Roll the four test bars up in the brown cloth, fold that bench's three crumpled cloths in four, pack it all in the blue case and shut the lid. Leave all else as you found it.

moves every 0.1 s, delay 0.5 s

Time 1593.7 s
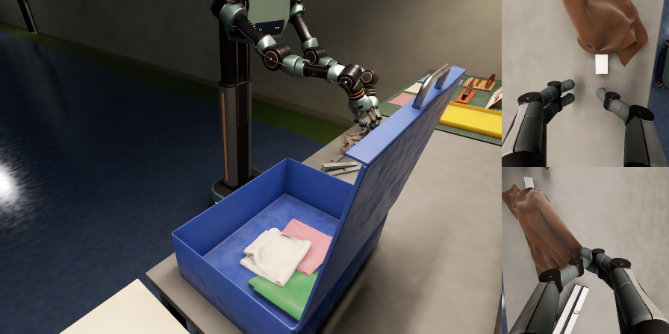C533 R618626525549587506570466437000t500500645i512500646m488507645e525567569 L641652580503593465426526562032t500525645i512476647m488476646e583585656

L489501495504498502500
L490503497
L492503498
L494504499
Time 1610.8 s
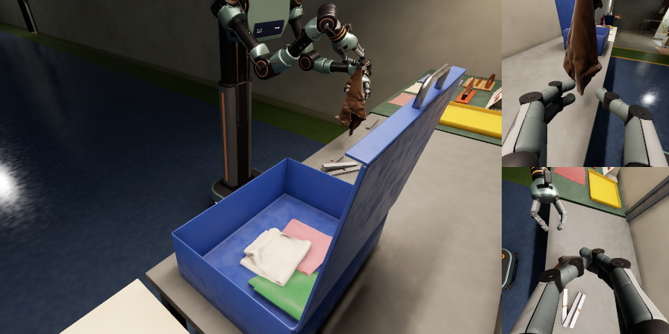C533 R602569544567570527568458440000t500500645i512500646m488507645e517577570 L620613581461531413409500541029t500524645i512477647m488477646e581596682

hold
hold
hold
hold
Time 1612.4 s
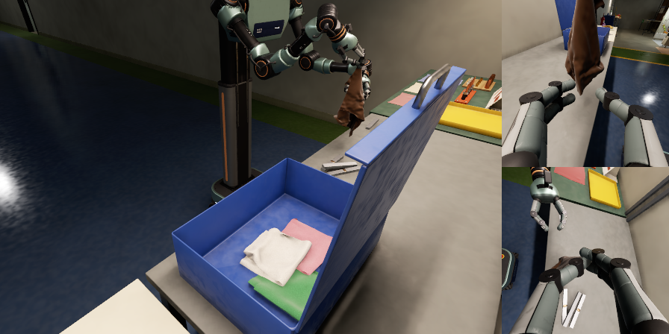C533 R602569544567570527568458440000t500500645i512500646m488507645e517577570 L620613581461531413409500541029t500524645i512477647m488477646e581596682

hold
hold
hold
hold
hold
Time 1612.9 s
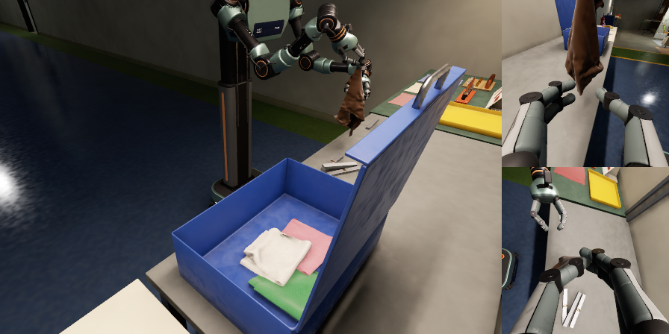C533 R602569544567570526568458440000t500500645i512500646m488507645e517577570 L620613581461531413409500541029t500524645i512477647m488477646e581596682

hold
hold
hold
hold
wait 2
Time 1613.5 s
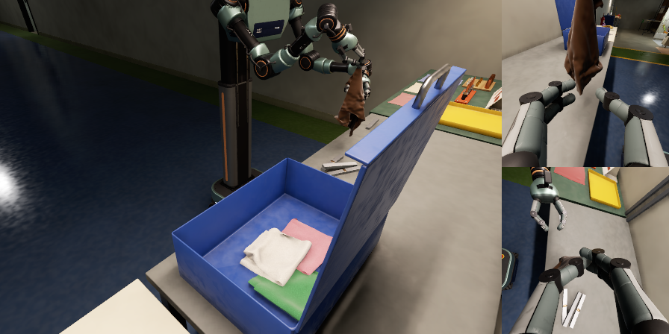C533 R602569544567570526568458440000t500500645i512500646m488507645e517577570 L620613581461531413409500541029t500524645i512477647m488477646e581596682

hold
hold
hold
hold
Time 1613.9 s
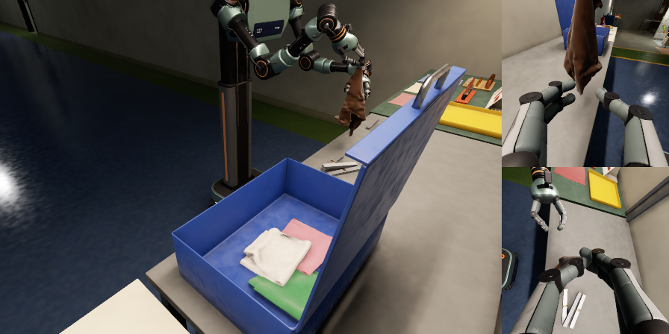C533 R602569544567570527568458440000t500500644i512500646m488507646e517577570 L620613581461531413409500541029t500524645i512477647m488477646e581596682

hold
hold
hold
hold
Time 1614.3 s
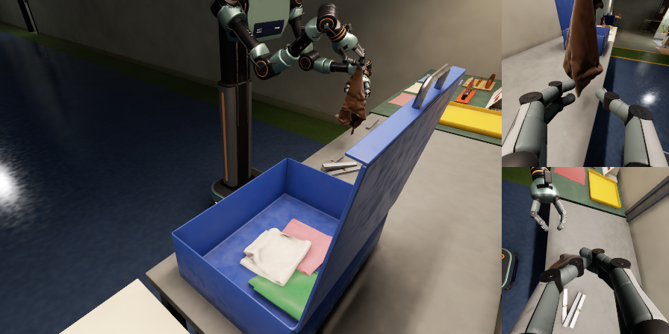C533 R602569544567570527568458440000t500500644i512500646m488507646e517577570 L620613581461531413409500541029t500524645i512477647m488477646e581596682

hold
hold
hold
hold
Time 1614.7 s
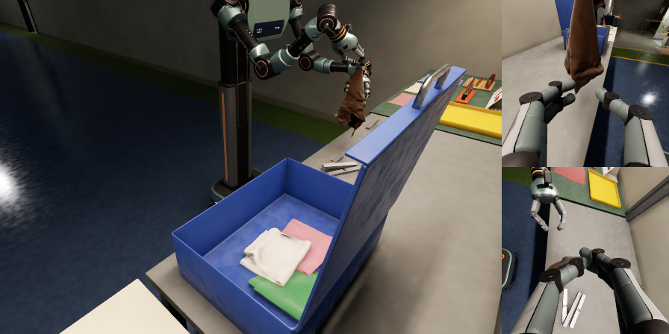C533 R602569544567570526568458440000t500500644i512500646m488507646e517577570 L620613581461531413409500541029t500524645i512477647m488477646e581596682

hold
hold
hold
hold
